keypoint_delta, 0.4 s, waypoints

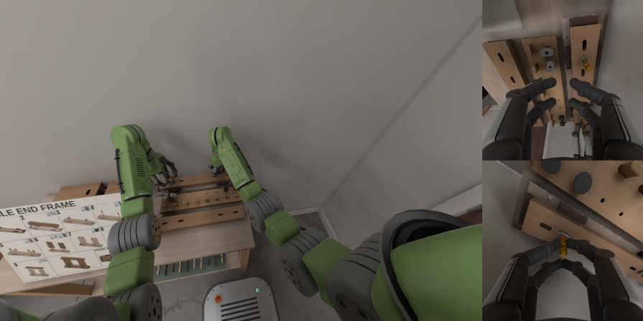R -111 648 508, -13 98 16, -76 0 -64, 5, tips 18 -10 145, 18 11 145, -18 4 143, -18 -6 144. L -314 591 407, 21 98 1, -4 0 100, 19, tips 19 18 146, 18 -18 146, -18 -18 146, -18 18 146. Base. Camera 1588, 0 75 66, 100 0 0

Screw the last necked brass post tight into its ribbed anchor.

R492501499546500489545500531t500520490i500471484m500477486r500524485 L499501500i500500500m500500500r500500500 B500499500
